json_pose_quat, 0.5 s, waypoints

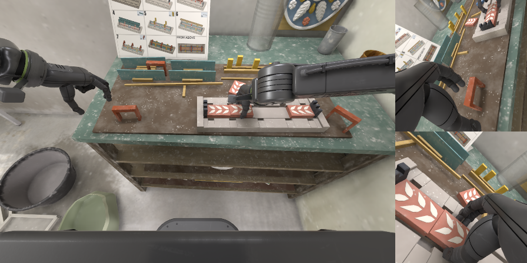R 476 -139 788, 0 2 -100, 100 -1 0, 42, tips 13 10 104, 20 64 105, 5 65 105, -9 36 47, -18 35 43. L 412 261 880, 0 0 -100, -71 70 0, 56, tips 13 -5 105, 20 -73 105, 5 -73 105, -8 -34 56, -18 -33 50. Base. Head 0 56. Camera 123 1 1184, 56 0 -83, 0 -100 0
{"right": {"position": [0.476, -0.139, 0.788], "rotation": [0.008, -0.712, -0.702, -0.006], "gripper": 0.042, "thumb": [0.013, 0.010, 0.104], "index": [0.020, 0.064, 0.105], "middle": [0.005, 0.065, 0.105], "ring": [-0.009, 0.036, 0.047], "little": [-0.018, 0.035, 0.043]}, "left": {"position": [0.412, 0.261, 0.880], "rotation": [0.002, 0.384, -0.923, 0.000], "gripper": 0.056, "thumb": [0.013, -0.005, 0.105], "index": [0.020, -0.073, 0.105], "middle": [0.005, -0.073, 0.105], "ring": [-0.008, -0.034, 0.056], "little": [-0.018, -0.033, 0.050]}, "base": [0.000, 0.000, 0.000], "head": [0.000, 0.978]}

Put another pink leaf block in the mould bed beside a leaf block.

{"right": {"position": [0.484, -0.140, 0.809], "rotation": [0.005, -0.690, -0.724, -0.008], "gripper": 0.058, "thumb": [0.013, 0.005, 0.104], "index": [0.020, 0.075, 0.105], "middle": [0.005, 0.073, 0.105], "ring": [-0.009, 0.035, 0.051], "little": [-0.018, 0.034, 0.046]}, "left": {"index": [0.020, -0.074, 0.105], "little": [-0.017, -0.033, 0.049]}}
